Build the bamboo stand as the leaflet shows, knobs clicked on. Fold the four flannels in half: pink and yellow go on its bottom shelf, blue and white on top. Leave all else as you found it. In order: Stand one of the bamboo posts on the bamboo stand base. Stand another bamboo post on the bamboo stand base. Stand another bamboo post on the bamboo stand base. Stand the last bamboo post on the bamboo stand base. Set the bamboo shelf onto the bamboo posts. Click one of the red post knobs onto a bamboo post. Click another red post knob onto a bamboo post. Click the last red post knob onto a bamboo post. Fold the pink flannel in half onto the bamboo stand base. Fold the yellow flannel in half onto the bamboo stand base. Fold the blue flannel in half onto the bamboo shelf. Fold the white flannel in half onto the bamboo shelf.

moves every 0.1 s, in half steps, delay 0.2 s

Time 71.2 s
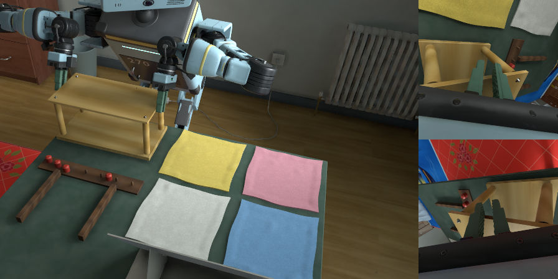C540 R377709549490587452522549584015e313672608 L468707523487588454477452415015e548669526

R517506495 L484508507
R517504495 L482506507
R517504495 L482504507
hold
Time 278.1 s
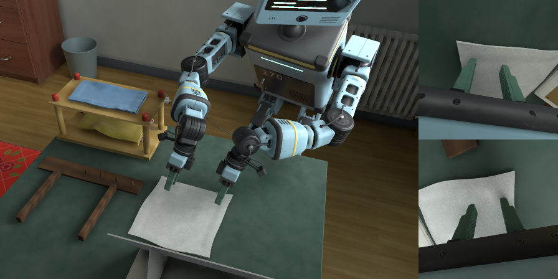C540 R482743472471591471525537590040e494691565 L522743459470591471476464410039e612695499

R521504525 L523506525
R523504527 L525506526
R523504527 L527508528503500496500
R525504528 L527508528
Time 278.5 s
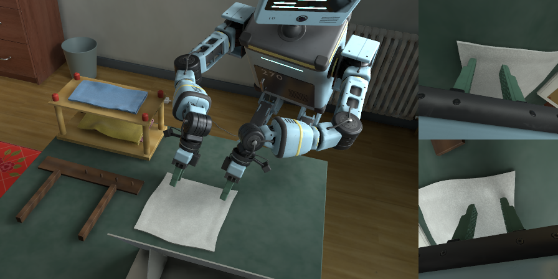C540 R486743477471591471525537590040e488692569 L527743464470591471476463410039e618696496

R525504528 L527508528
R524504530 L529508528
R526504530 L530508531e530500492
R526504530e483496513 L530508531
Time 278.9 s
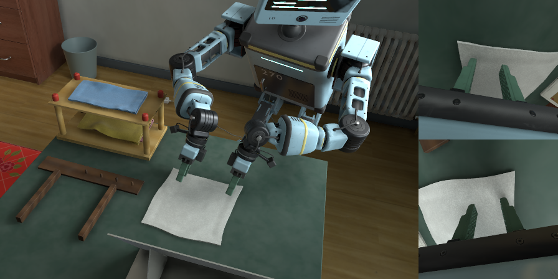C540 R491743483471591471525537590040e484693573 L532743470471591471476464410039e624697495

R526504530 L530508531
R526504530 L528508530
R526504530 L528508530502500498500
R526504530 L530508531
